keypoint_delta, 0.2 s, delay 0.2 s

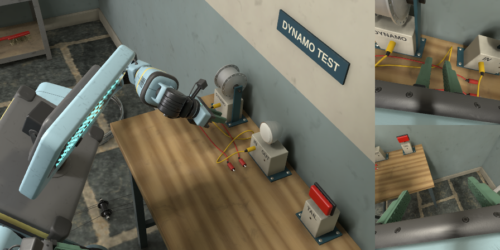R -163 699 366, 81 56 16, 27 -11 -96, 110. L 109 960 1087, 74 58 34, 42 -1 -91, 22. Base. Camera 1067, 0 67 74, 100 0 0

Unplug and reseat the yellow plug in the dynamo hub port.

R500500500500500500500500500 L465528590501497502501497502 B500500500
